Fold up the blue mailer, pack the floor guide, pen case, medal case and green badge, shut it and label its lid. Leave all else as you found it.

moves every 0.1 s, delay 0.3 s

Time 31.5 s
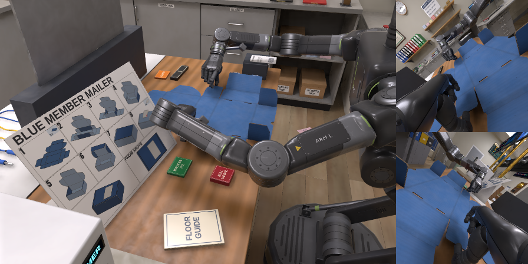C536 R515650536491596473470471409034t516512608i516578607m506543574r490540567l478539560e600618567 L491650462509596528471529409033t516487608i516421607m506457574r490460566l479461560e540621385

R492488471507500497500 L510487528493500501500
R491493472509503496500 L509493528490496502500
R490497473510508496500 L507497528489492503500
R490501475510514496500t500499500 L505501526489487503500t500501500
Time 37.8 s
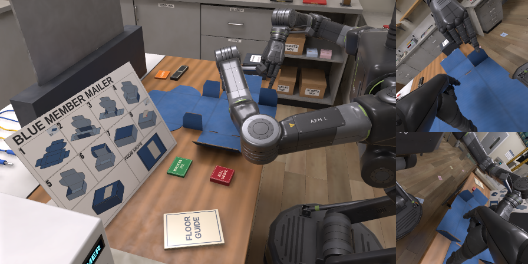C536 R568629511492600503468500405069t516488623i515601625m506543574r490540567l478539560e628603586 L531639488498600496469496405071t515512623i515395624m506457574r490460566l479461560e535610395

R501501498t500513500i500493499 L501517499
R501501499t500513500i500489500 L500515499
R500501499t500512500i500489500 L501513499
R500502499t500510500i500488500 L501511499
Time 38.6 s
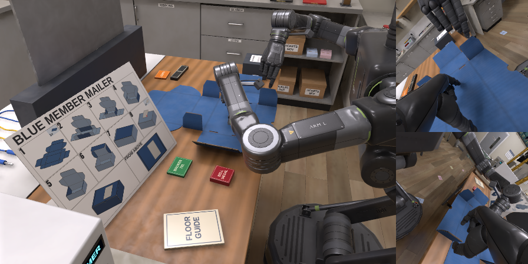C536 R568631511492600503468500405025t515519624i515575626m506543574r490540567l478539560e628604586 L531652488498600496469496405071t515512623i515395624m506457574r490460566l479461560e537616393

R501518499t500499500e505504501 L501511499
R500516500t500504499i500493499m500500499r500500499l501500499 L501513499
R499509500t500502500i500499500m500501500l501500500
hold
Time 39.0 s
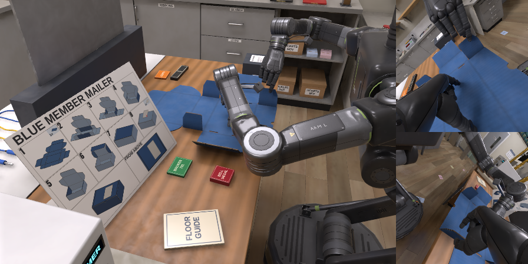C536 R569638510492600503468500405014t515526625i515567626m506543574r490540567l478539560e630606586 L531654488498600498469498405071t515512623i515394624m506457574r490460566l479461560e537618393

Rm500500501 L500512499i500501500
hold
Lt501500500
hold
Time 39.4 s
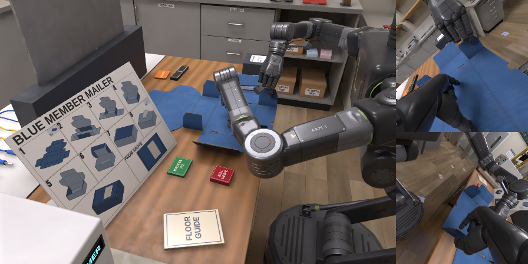C536 R569641510492600503468500405012t516528624i516565626m506544574r490540566l479539560e631607586 L531654488499600500469499405072t515512623i515394624m506457574r490460566l479461560e538619392

hold
R499500502
hold
Li501502501
R499499500 Lt501499500
Li501503501
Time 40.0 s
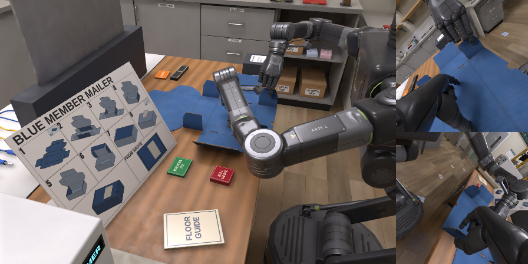C536 R569641510492600503469500405012t515527625i516565626m506544575r490540566l479539560e631607586 L531654488499600500469500405072t515513623i515394623m506457574r490460566l479461560e538619392

hold
Rt500505500i500495500 Li500504501
Rt500506500i500494500 L501512499t500498500i500506501
Ri500494500 Li500507502
Rt499505500i500493500 Li500509503
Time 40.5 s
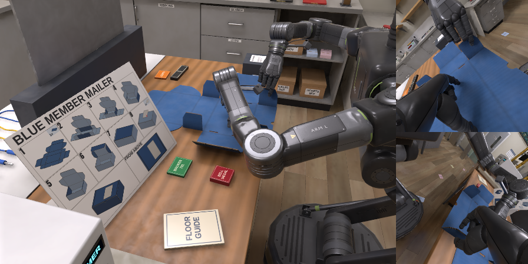C536 R568641510492600503468500405012t515527625i516565626m506544575r490540566l479539560e631607586 L531654488499600500469500405073t515513622i515393623m506457574r490460566l479461560e538619392

Rt500505500i501494500 Lt501496501i500511503
Rt500505500i501493500 Lt501494502i501513504
Rt500505500i501494499 Li501514504
Rt500505500 Li501514504
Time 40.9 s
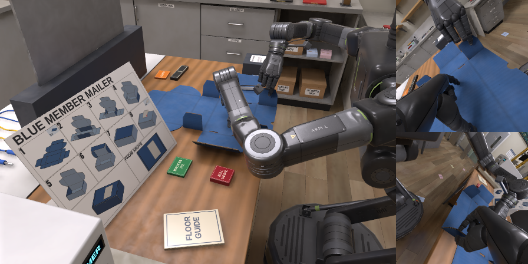C536 R568641510492600503468500405003t515534625i516559626m506543575r490540566l479539560e631607586 L531654488499600500469500405072t515513622i515394623m506457574r490460566l479461560e538619392

R498499501t500505498i501494498m500500499 Lt501495501
R495497502t501511496i502488496m500500497r500500498l500500498 Lt501496500
R491494503t501517493i503482493r500500497
R486493504i503482492m500500497r500500497l501500497 Lt501497501
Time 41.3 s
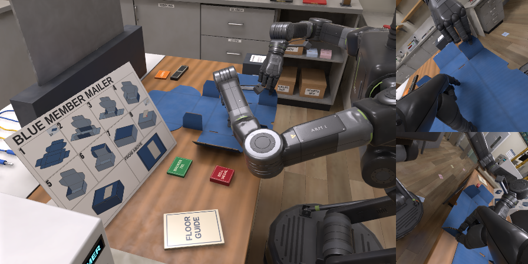C536 R568641510492600503468500405000t515538625i516553626m506543575r490540566l479539560e631607586 L531654488499600500469500405071t515512623i515395624m506457574r490460566l479461560e538619392

R483493505t501518493i503482492m500500497r500500497 Lt501497501
R480493506m500500497r500500497l501501497
R477495507m500500497r500500497 Li502513503
R474498508i503483493m500500497r500500497l500500498
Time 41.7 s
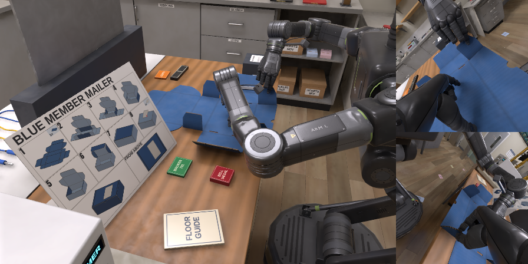C536 R566640511492600503468500405000t516539625i518551626m506544572r490540564l479539557e629607586 L531654488499600500469500405069t515510622i515396624m506457574r490460566l479461560e538619392

R474502508m500500497r500501497l500500498
R475505508
R476509508m500500497r500501498l500501498 Li502513503
R479512507
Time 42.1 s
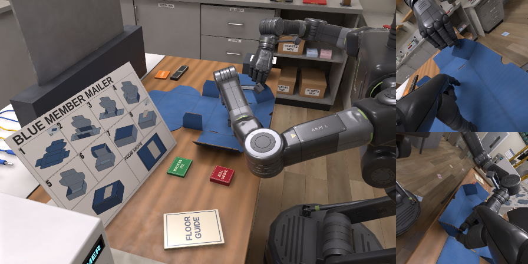C536 R558638514493600503469500405000t517539625i517551625m506544568r490540560l479540554e624607584 L531654488499600500469500405069t515510623i515396624m506457574r490460566l479461560e538619392

R481514507
R485515505t499518493m500501499r500501499l500501499
R488514504 Li502513503
hold
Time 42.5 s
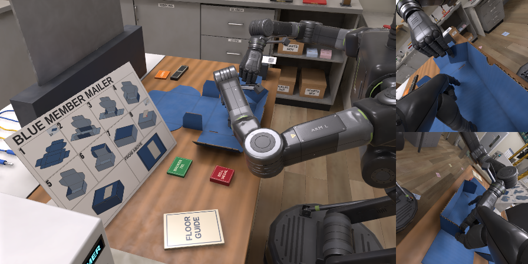C536 R549640517492600502468500405000t517539624i518551626m506544564r490541558l479541552e619609582 L531654488499600500469500405069t516510623i515396624m506457574r490460566l479461560e538619392

R497505501i502482492m500501499r499501499
hold
hold
Rt500517493i503483493 Lt500497500
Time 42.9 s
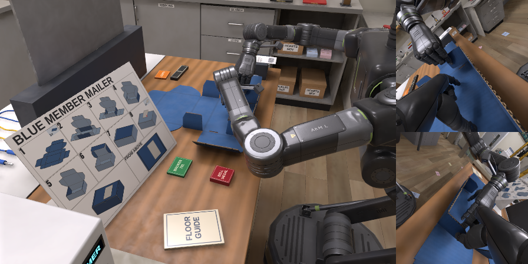C536 R545644518492600503468500405000t517539624i518552626m506545563r490542557l478542551e617611580 L531654488499600500469500405069t516510623i515396624m506457574r490460566l479461560e538619392

R500500501t500508497i502492497
R501498500t500499500i499500500e502495502 Lt500497501
R502495500i499501500
R502490499t499498500i499501500
R501478500t500498500i500502500
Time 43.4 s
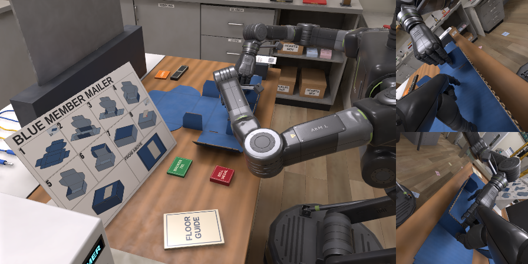C536 R545644518492600503468500405000t517539624i518552626m506545562r490542556l478542551e617611580 L531654488499600500469500405069t516510622i515395624m506457574r490460566l479461560e538619392

R497465501t499498500i499505500
R484458504500500501500t499492500i498516501m500499505r500498503l500500502 Lt499497500
R469460508501500502500t499491500i498515500m500498507r500498506l500499503 Lt499498500
R453473513501500503500t499494500m500499508r500498506l501497504
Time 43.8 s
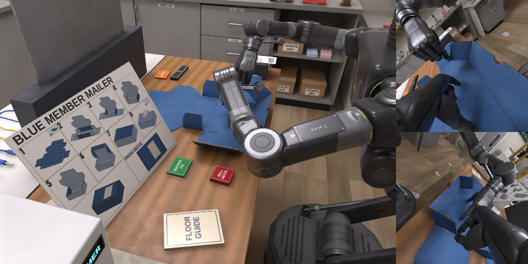C536 R546638518492600503468500405000t517536625i517551625m506545562r490542556l478542551e617608581 L531654488499600500469500405069t516510623i515396624m506457574r490460566l479461560e538619392

R444488516501500504500r500500503l501498505e467490480
R443499516501500504500m500501503r500500502l500500503e468493478
R449502515502500504500m500500502r500500502l500500503e471494477
R460509512502500503500m500500502e477499480
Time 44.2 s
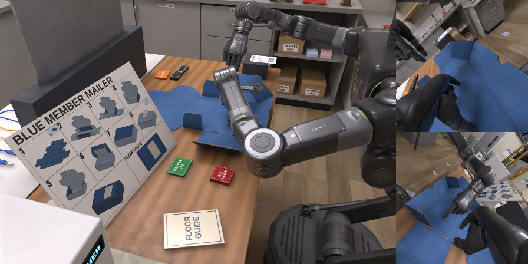C536 R532625522489599504468500405012t516528625i515565625m506544570r490540562l478539555e608602577 L531654488499600500469500405069t516510623i515396624m506457574r490460566l479461560e538619392

R472514508501500503500r500500502
R485519505m500500502r500500502l501500501 Lt498498500
R494517502
R499511500
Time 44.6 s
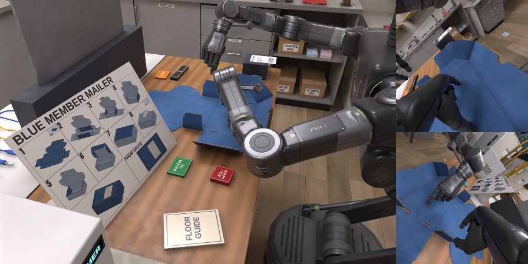C536 R513627528485599505469500405013t515528625i515566625m506544573r490540564l478539558e596600568 L531654488499600500469500405069t516510623i516396624m506457574r490460566l479461560e538618392

hold
hold
hold
R500500500
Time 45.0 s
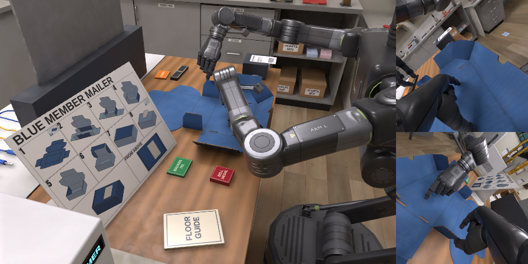C536 R510633529484599505469500405013t515528625i515566625m507544574r490540566l479539559e595603566 L531654488499600500469500405069t516510623i516396624m506457574r490460566l479461560e538619392

hold
R501501500
hold
hold
Lt497498500
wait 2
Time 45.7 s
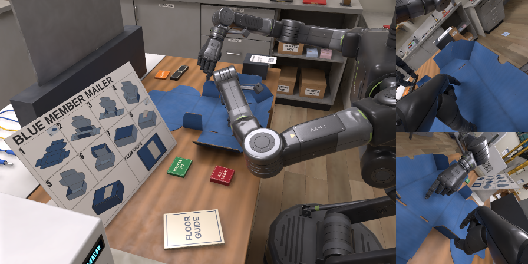C536 R511633529484599505469500405013t515528625i515566625m507544574r490540566l479539559e595603567 L531654488499600500470500405069t515510622i515396624m506457574r490460566l479461560e538619392

hold
hold
hold
hold
hold
hold
Li501513503
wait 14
R500506500
R500513500
R500517501
R499516501
R499515501
R500513500
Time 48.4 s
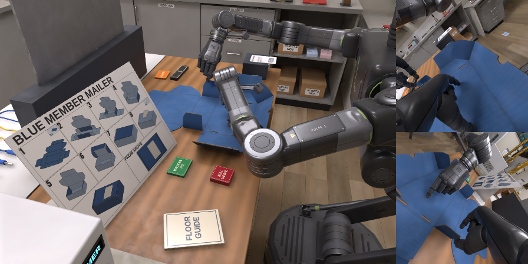C536 R511637529484599505469500405013t515528625i515566625m507544574r490540566l479539559e595605567 L531654488499600500470500405069t515510622i515396624m506457574r490460566l479461560e538619392

R501507500
hold
R500500500
hold
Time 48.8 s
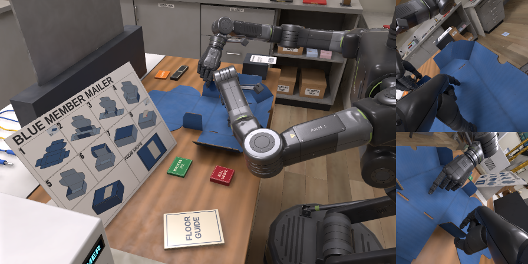C536 R510642529484599505469500405013t515528625i515566625m507544574r490540566l479539559e596608567 L531654488499600500470500405069t515510622i515396624m506457574r490460566l479461560e538619392

hold
Rt499503500i500497500
Rt500506500i501495500
Rt500506500i501494500
Rt500506500i500494500 Lt498498500
Rt500505500i500495500
Rt500505500i501494500
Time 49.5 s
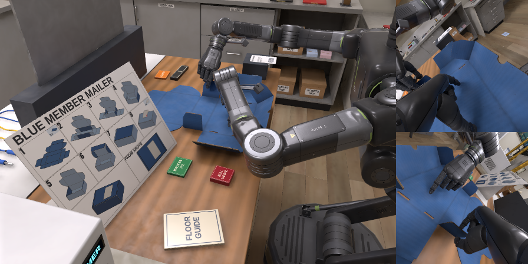C536 R510643529484599505469500405009t515530625i515564626m507544574r490540566l479539559e596608567 L531654488499600500470500405069t515510622i515396624m506457574r490460566l479461560e538619392

Rt500506500i501494500
Rt500506500i501494500
Rt500504499i500496499
R503498499t501509496i502490496m500500498r500500499l500500499
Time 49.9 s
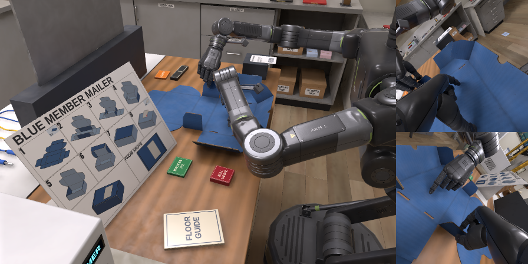C536 R510643529484599505469500405000t515537625i516557626m507544574r490540566l479539559e596608567 L531654488499600500469500405069t515510622i515396624m506457574r490460566l479461560e538619392

R506495498t502516493i503485493m500500497r500500497l500500497
R510492497t502517492i503483492m500500497
R512491496t502517493m500500497r500500497
R515491495i503483493m500500497r500500497l501501498e509495509
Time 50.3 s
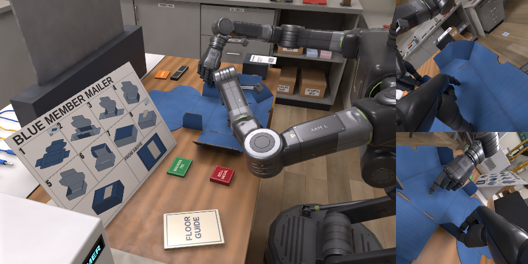C536 R511642529484599505469500405000t515539625i516554626m507544574r490540566l479539559e596608567 L531654488499600500469500405069t515510622i515396624m506457574r490460566l479461560e538619392

R518491494t502516494m500500497l501501498
R521493493m500500497r500500497l501501498
R522495493t503517493i494483492m500500497r500501497l500500498
R523498492t505518493m500500497l500500498
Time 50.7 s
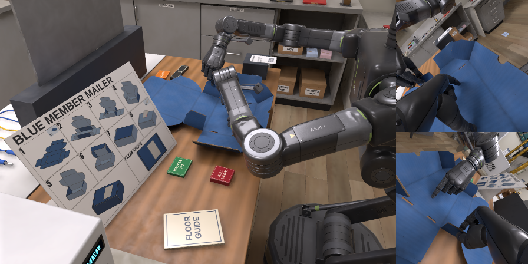C536 R515640528483598505468500405000t515541624i519554626m507544570r490540562l479539556e599607570 L531654488499600500469500405069t516510622i515396624m506457574r490460566l479461560e538619392

R522500492t508519493m500500497r500501498l500500498
R521502493i500484493m500500497r500501498l500501498
R520504493
R519507494t509517494m500501498r500501499l500501499
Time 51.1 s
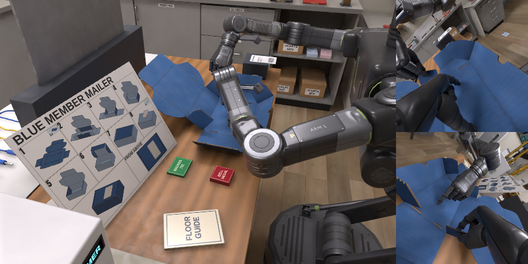C536 R522638525483598506468500405000t512540624i519553625m507544566r490541558l479540553e605607574 L531654488499600500469500405069t516510622i516396624m506457574r490460566l479461560e538619392

R517508494
R515509495
R513510495t507516494r500501499 L500512497
R510507497 L500508497
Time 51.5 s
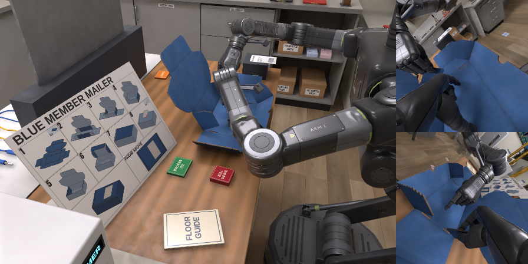C536 R530640523483598506468500405000t514541624i516554626m507544563r490542557l478541551e610609577 L531654488499600500469500405069t515510622i516396624m506457574r490460566l479461560e538619392

L500501497
L500487494
L501472491t501502501i500512503
R501501499 L504457484500498500500t501503501i499502501
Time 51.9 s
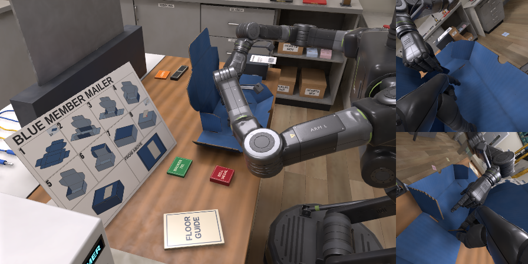C536 R534644521483598505468500405000t515541624i516554626m507545562r490542556l478541551e613611578 L531654488499600500469500405068t515510622i516396624m506457574r490460566l479461560e538619392

L506450475503497500500t502503500i499490498e500479475
L508453462508495498500i499488497e506484458
L508460454512493497500i500490497
L509468450514492496500t500501500
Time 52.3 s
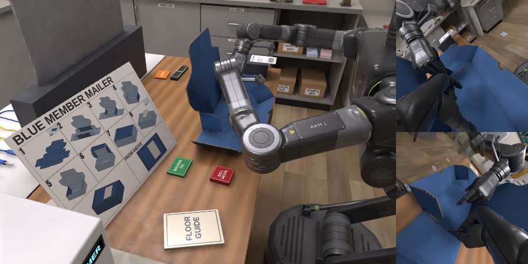C536 R534644521483598505469500405000t516541624i516554626m507545562r490543556l478541551e613611579 L531644485499600497470497405064t514511623i516407627m506457574r490460566l479461560e537614391

L508472453513493497500
L508480461511494497500
L507488469508495497500
L505500480505497498500
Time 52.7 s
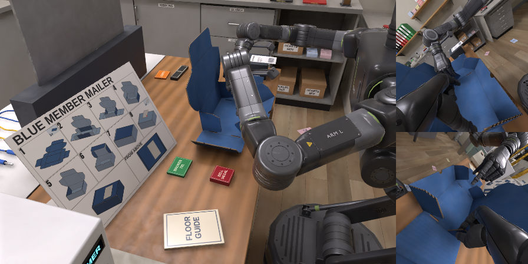C536 R534644521483599505469500405000t516541624i516554626m507545562r490543556l478541551e613611579 L534628469501599512479512403071t515512623i515395624m506457574r490460566l479461560e541610370

L502508490503498499500
L501510497
hold
hold
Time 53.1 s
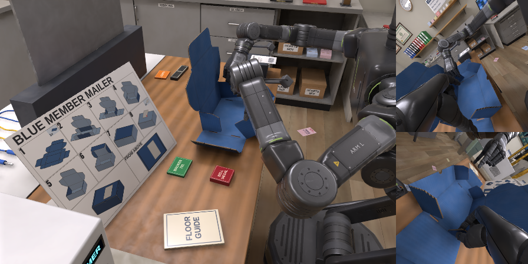C536 R534644521483598505469500405000t516541624i516554626m507545562r490543556l478541551e613611579 L537622456503597524486525404072t515512623i516394624m506457574r490460566l479461560e551610354

hold
hold
hold
hold
Rt504516494
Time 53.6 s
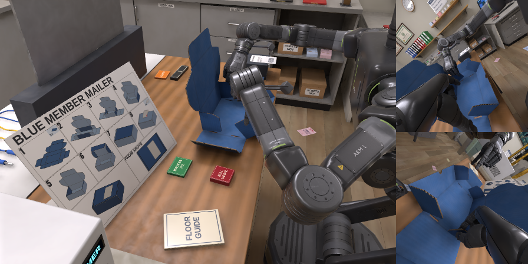C536 R534644521484599505469500405000t516541624i516553626m507545562r490543556l478541551e613611579 L537625455503597525487526404072t515512623i516394624m506457574r490460566l479461560e552612352

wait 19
R502503500e501498501 L500500498500501500500t500496501i500511502
R504505500 L499501495500503500500t500490502i500516502
R505506499 L499503496t500489501i500516501
R505507499 L501504498t500487500i500512500
R505506499 L501505500t500490500i500512500
R505506499 L501506500t500489500i500512500
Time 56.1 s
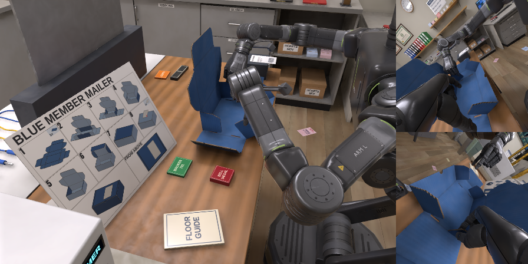C536 R535644521483598505468500405000t516541624i516553626m507545562r490543556l478541551e614610579 L536625454504597525485526405058t515506625i516407626m506457574r490460566l479461560e553612352

L501508500t500488500i500512500
L501510500t500489500i500512500
L501512500t500490500i500510500
Rt503516494i503482493 L501514500t500491500i500505500
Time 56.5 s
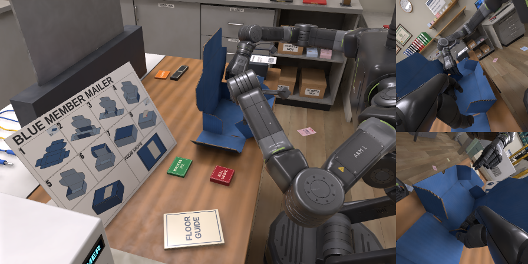C536 R537646520483598505468500405000t516541624i516553626m507545562r490543556l478541551e615611579 L536628454504597525485526405037t515492625i516423625m506457574r490460566l479461560e553613351

L501515499t500490500i500503500
L501515500t500500499i500503499
L501509500t500495499i500509498m500500499r500500499l500500499
Lt500496500i499500500m500499500r500499500l501500500
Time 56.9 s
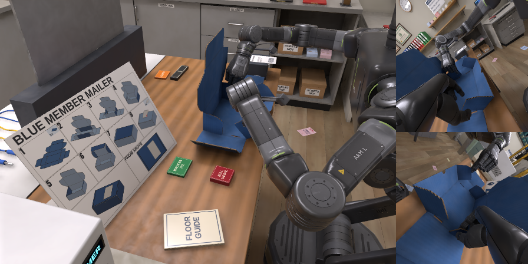C536 R537646520483598505468500405000t516541624i518553626m507545562r490543556l478541551e615611579 L536634454504597525485526405019t515479625i516433626m506457574r490460566l479461560e554615351

Lt500495500i500502500
L501499500t500490498i501507498m500500498r500499498l500500498
Lt499500500i500499500m500501500r500501500l500500501e500496499
Lt500501501i499495501m500500501r500501500l500500501
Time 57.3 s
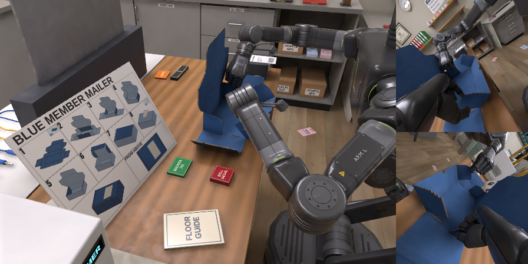C536 R537646520483598505468500405000t517541624i520553626m507545562r490543556l478541551e615611579 L536637454504597525485526405012t515474624i515437625m506456574r490460566l479461559e555616350

Ll500500501
hold
hold
R501501500 Lt500495500i500503500
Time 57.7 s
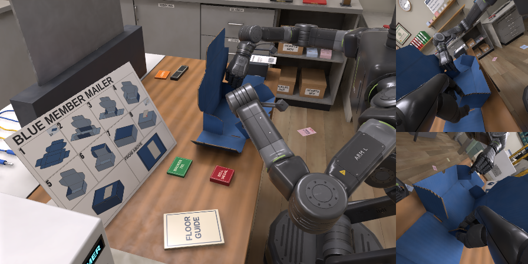C536 R537646520483598505468500405000t517541624i520553626m507545562r490543556l478541551e615611579 L536637454504597525485526405010t515472624i515436625m506456574r490460566l479461560e555615350

Rt503516493i500482491 Lt500493500i500505500
hold
Lt500494500i501505500
Rt504517494i502484493 Lt500494500i501505500
L501499500t500494500i501505500
